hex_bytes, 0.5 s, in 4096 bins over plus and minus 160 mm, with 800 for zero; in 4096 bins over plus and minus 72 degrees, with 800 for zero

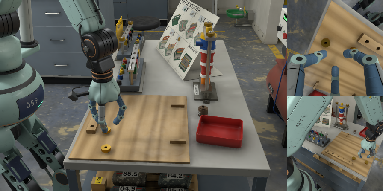R -128 544 829, -1 100 2, 10 -1 100, 41, tips 0 -29 146, 25 14 147, -25 14 147. Base. Camera 634, -1 48 88, 100 3 0

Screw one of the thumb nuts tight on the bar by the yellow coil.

81C68B9EA8017FA778B5E800800800800800800800800800800800800
